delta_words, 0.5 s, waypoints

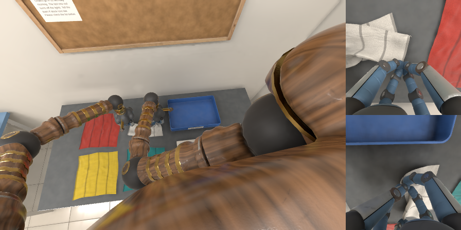R -114 992 435, 0 100 0, -63 0 -77, 0, tips 0 11 173, 14 -1 172, 0 30 176, -14 0 171. L -309 991 416, 0 100 0, -63 0 -77, 0, tips 0 9 179, 11 1 179, 1 -10 181, -8 -1 183. Base. Head -28 64. Camera 1861, 0 90 43, 100 0 0

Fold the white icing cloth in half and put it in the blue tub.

R left 1 down 15 away 16 tipaway 0t500508494i487501492m500480490r510499494 L left 2 down 15 away 15 tipleft 1t500478485i469499479m499534476r539501474
